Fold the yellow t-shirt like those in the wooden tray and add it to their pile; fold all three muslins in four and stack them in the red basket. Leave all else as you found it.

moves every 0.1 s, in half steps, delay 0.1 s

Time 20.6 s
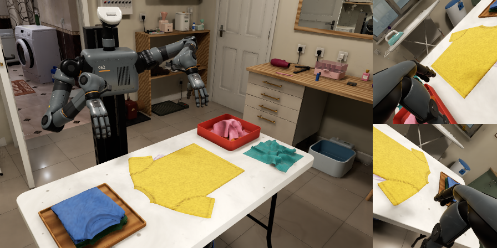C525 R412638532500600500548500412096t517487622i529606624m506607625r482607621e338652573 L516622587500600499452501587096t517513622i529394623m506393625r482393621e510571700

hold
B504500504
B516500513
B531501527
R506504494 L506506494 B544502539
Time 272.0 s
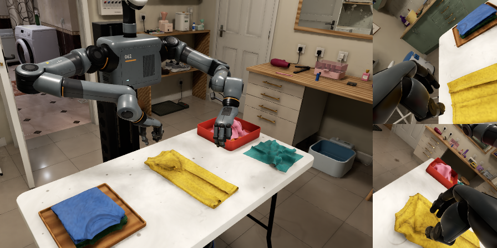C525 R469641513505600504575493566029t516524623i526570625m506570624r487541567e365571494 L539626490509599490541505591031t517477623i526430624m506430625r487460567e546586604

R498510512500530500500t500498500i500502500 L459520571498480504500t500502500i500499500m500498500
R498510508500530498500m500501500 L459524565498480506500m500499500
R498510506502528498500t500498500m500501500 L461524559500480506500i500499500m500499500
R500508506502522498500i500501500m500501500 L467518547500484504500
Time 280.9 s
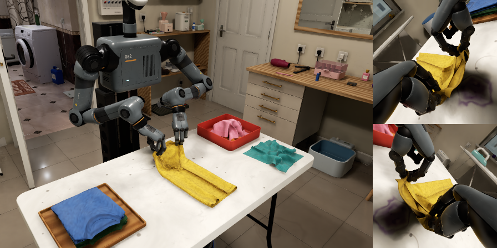C525 R474654514503600500596497474000t518541622i524558624m506556623r486542556e379638562 L498654538501600497475503597000t518458621i525442624m506444623r486457556e531618644

R539456463502500506500e553502423 L539450459
R539462463502502504500 L539458459504498500500
R537466463500502504500 L539464461504498500500
R535470465500502504500 L539470461504498500500
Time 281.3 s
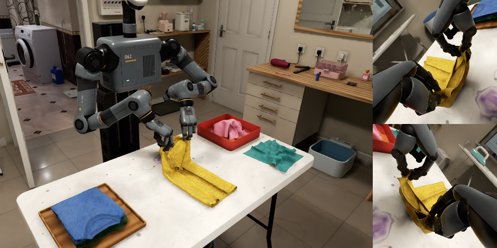C525 R482644506499600501596501473000t518541622i524558624m506556623r486542556e391639546 L506643529499600500474499596000t518458621i525442624m506444623r486457556e536614634

R535474465500500504500 L539472463504500502500
R537476463502500504500 L539474461504500502500
R539480463502502504500 L539478459504498500500
R539484461500502504500 L539482459504498500500
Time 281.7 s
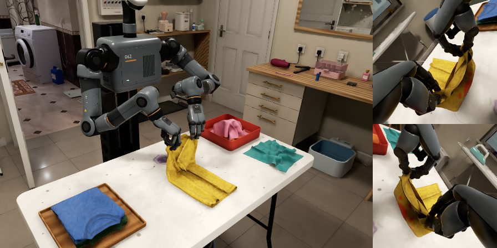C525 R490639498496600502596504472000t518541622i524558624m506555623r486542556e402637536 L514637521498600504473496596000t518458621i525442624m506444623r486457556e539610626

R535488465t501514494 L537486463
R520492478500500502500 L524492476502500500500
hold
R500498500
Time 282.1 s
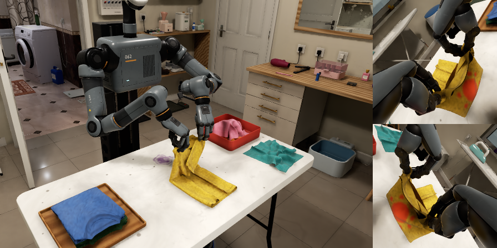C525 R497636491493600502596507471000t518541621i524558624m506555623r486542556e410633530 L521634513498600507472493596000t518458621i525442624m506444623r486457556e540607619

hold
hold
hold
R500502500 L500502500
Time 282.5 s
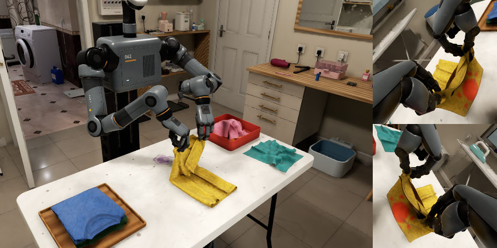C525 R497636491493600502596507471000t518541621i524558624m506556623r486542556e410633529 L521634513498600507472493596000t518458621i525442624m506444623r486457556e540607619

R500502500
hold
L500500500
hold
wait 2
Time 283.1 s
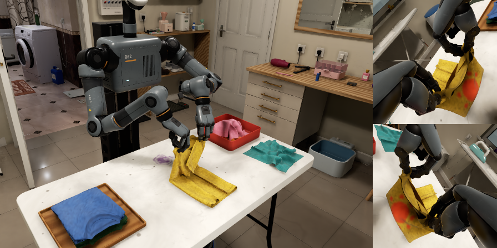C525 R497636490493600502596507471000t518541621i524558624m506556623r486542556e410633529 L521635513498600507472493596000t518458621i525442624m506444623r486457556e540607619

hold
R500498500e506506498 L500498500e504502498
Re508512496 Le506506496
Re510518492 Le506514496
R500498500e512522490 Le504518494
Re516524488 L500498500e506522492
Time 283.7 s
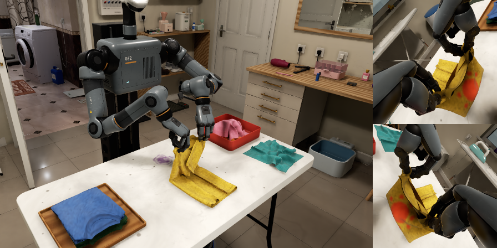C525 R497636491493600502596507471000t518541621i524558624m506555623r486542556e411636529 L521635513498600507472493596000t518458621i525442624m506444623r486457556e541609618

Re518528486 Le506524490
Re518528486 Le506526488
Re520528484 Le506524488
Re520528484 Le506524488
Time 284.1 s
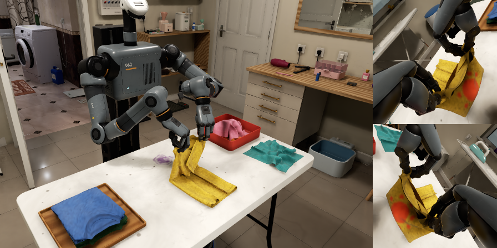C525 R497636491493600502596507471000t518541621i524558624m506555623r486542556e415641526 L521635513498600507472493596000t518458621i525442624m506444623r486457556e542614616

R500500500e520526486 Le506524488
Re518522488 Le504522490
Re514518490 L500500500e504518490
R500500500e512514492 Le502514492
